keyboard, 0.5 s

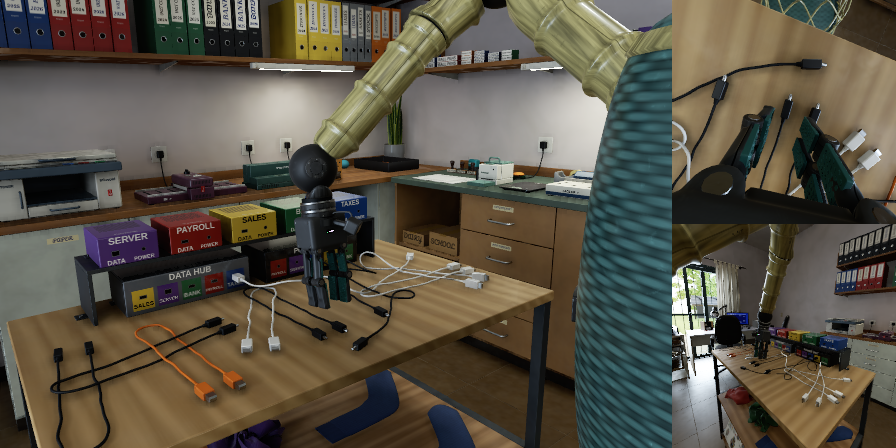R -20 336 883, 10 99 -12, -78 0 -63, 37. Base. Camera 398, -1 23 97, 100 2 0

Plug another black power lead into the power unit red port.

> f33 q1 x10
